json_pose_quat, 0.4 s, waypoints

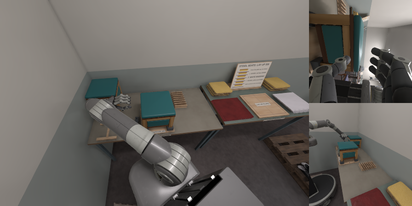R 617 -2 292, -41 -91 -10, -4 -9 99, 57, tips 0 -41 176, 30 39 178, 0 38 178, -30 38 178. Base. Head -32 49. Camera 7 116 970, 56 -34 -75, -52 -85 0
{"arm": {"position": [0.617, -0.002, 0.292], "rotation": [0.655, 0.726, -0.155, -0.140], "gripper": 0.057, "thumb": [0.000, -0.041, 0.176], "index": [0.030, 0.039, 0.178], "middle": [0.000, 0.038, 0.178], "ring": [-0.030, 0.038, 0.178]}, "base": [0.000, 0.000, 0.000], "head": [-0.550, 0.855]}

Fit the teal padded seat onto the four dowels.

{"done": true}
